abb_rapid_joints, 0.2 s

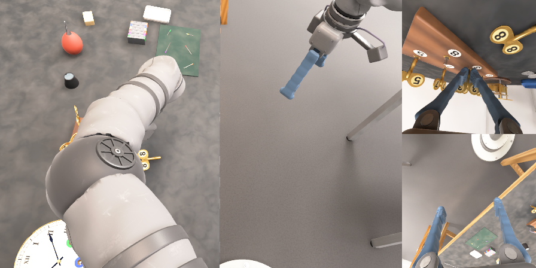R joints 91 35 -87 93 128 -114 70, 562 -162 190, 0 0 -100, -41 91 0, 124. L joints 89 16 -128 62 -133 119 -67, 580 329 38, -21 67 -71, -95 -30 0, 5. Camera 275 297 702, 39 -29 -87, -40 -91 13
T_ROB_R: MoveAbsJ [90.7,35.0,-87.4,92.5,128.1,-113.7,70.5], vmax, fine, tool0;
T_ROB_R: g_MoveTo 124.0;
T_ROB_L: MoveAbsJ [88.7,16.4,-127.6,61.8,-133.4,118.5,-66.7], vmax, fine, tool0;
T_ROB_L: g_MoveTo 5.0;

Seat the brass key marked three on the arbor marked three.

T_ROB_L: MoveAbsJ [88.6,16.5,-127.5,61.7,-133.1,118.3,-66.9], vmax, fine, tool0;
T_ROB_L: g_MoveTo 20.0;
